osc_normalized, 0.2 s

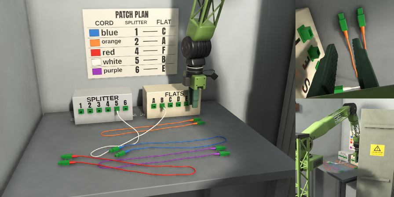R 841 -268 66, 0 0 -100, -89 45 0, 26. Base. Camera 212 545 444, 71 -63 -32, -67 -74 -1

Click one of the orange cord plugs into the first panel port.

[-0.003, -0.004, -0.001, -0.029, 0.009, -0.001, 0.50, 0.000, 0.000, 0.000]
